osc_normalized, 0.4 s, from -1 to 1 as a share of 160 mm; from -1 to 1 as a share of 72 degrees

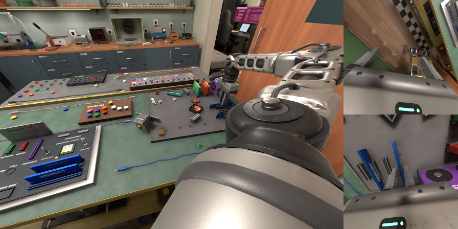R 191 -693 55, -1 0 -100, 73 -68 0, 19. L 381 384 317, 0 0 -100, 0 -100 0, 110. Base. Head -55 40. Camera 89 -70 437, 44 -63 -64, -82 -57 0

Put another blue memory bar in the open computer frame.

[0.000, -0.001, -0.009, 0.000, 0.000, 0.000, 1.00, 0.000, 0.000, 0.000, 0.000, 0.000, 0.000, -1.00, 0.000, 0.000, 0.000, 0.000, 0.000]
